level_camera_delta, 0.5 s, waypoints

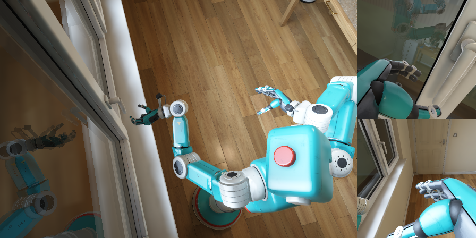R 237 678 309, -83 56 3, 6 3 100, 63, tips 10 -8 81, 14 69 82, 3 70 83, -8 70 80, -19 69 68. L -156 854 343, -82 32 46, 49 0 87, 43, tips 9 -2 82, 14 -55 83, 3 -55 83, -6 -21 47, -12 -22 51. Camera 2214, 0 94 35, 100 0 0

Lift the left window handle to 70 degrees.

R500500500500500500500 L436527534499496498499t500500500i500500500m500500500r500500500l501500500
